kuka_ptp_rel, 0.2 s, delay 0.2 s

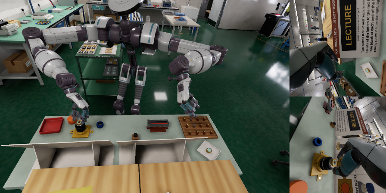R joints 118 49 -108 112 65 -31 -14, 726 -85 116, 45 -7 -89, 15 99 0, 24, tips 21 27 154, 22 89 154, 8 55 93. L joints 85 86 -54 125 39 -82 8, 624 569 303, 7 76 -65, -97 20 13, 26, tips 21 -26 153, 22 -90 154, 8 -54 93. Torso joints 450. Camera 1249 416 826, -77 -15 -62, -24 97 7

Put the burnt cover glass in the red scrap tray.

R: GRIP(23.8)
L: PTP_REL {A1 -2.44, A2 4.27, A3 -2.06, A4 -5.22, A5 10.34, A6 12.20, A7 -9.57}
L: GRIP(26.1)
